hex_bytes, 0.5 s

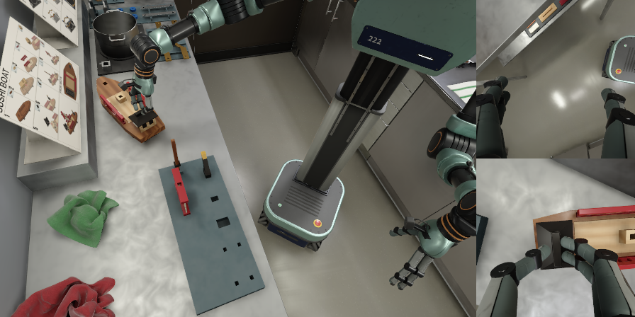R -288 780 723, -22 97 -13, -67 -5 74, 14, tips 0 -16 145, 12 15 147, -12 16 147. L 463 715 201, -30 94 -12, 34 23 91, 126, tips 0 75 145, 12 -74 147, -12 -74 147. Base. Camera 926, 6 83 56, 100 -8 0

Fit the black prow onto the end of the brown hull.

7C44106377F17C07BDA158007527FF8008BA7F28008A8801800800800800800800000800800800800800800800800800800800800
